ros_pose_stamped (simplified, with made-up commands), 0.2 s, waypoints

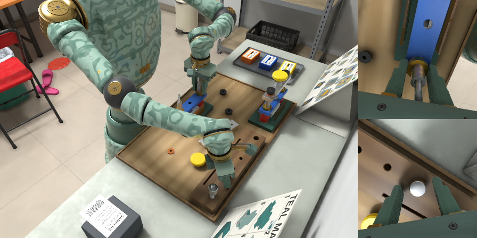R 653 -205 56, 13 12 -99, 71 -71 0, 46. L 387 44 110, 0 0 -100, -100 0 0, 30. Base. Camera 869 -676 822, -45 54 -71, 79 61 -4
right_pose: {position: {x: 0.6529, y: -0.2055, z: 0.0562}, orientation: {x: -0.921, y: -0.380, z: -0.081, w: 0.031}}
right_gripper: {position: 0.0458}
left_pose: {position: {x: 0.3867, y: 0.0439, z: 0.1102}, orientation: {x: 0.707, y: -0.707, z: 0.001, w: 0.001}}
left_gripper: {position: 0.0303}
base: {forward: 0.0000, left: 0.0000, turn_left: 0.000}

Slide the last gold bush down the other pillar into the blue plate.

right_pose: {position: {x: 0.6533, y: -0.2055, z: 0.0560}, orientation: {x: -0.921, y: -0.380, z: -0.081, w: 0.031}}
left_pose: {position: {x: 0.3887, y: 0.0454, z: 0.1017}, orientation: {x: 0.707, y: -0.707, z: 0.002, w: 0.000}}
left_gripper: {position: 0.0205}
base: {forward: 0.0002, left: -0.0002, turn_left: 0.000}
